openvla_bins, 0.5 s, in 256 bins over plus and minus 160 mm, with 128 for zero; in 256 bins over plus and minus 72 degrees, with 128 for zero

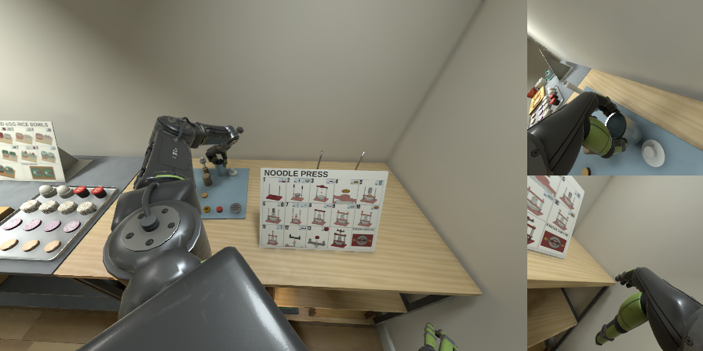R 356 404 409, 46 35 82, 64 -77 -3, 96, tips 15 -12 123, 21 106 124, 4 106 125, -13 107 122, -28 104 102. L -225 -65 901, 0 73 68, 87 34 -36, 44, tips 15 -16 124, 24 -76 125, 6 -75 126, -10 -40 59, -21 -40 53. Base. Head 51 43. Camera 645, 0 -74 -68

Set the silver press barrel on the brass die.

128 128 128 128 128 128 255 128 128 128 128 128 128 128 128 128 128 128 128 128 128 128 151 87 84 128 134 134 78 128 128 128 128 128 128 128 128 128 127 127 128 128 127 127 128 128 128 128 128
